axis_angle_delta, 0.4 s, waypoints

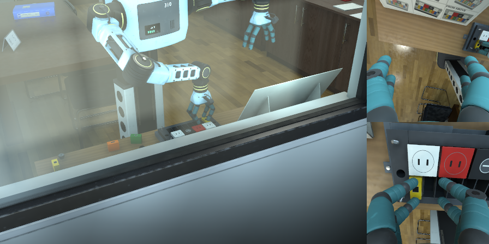R 293 70 59, 1 2 -100, -12 -99 -2, 31, tips 19 -23 130, 19 25 131, -19 25 131, -19 -23 130. L 320 361 338, 0 0 -100, 0 -100 0, 112, tips 19 66 131, 19 -66 131, -19 -66 131, -19 66 131. Base. Camera 1537 -896 966, -71 49 -51, 59 81 -3

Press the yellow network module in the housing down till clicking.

right position: 0.0 -0.3 -0.5; rotation: -0.94 0.35 0.00 1.3; gripper: 4.5; thumb: -0.1 -1.1 0.2; index: 0.0 0.5 0.0; middle: 0.0 0.5 0.0; ring: 0.0 -1.0 0.2
left position: 0.1 0.0 0.0
base: 0.0 0.0 0.0
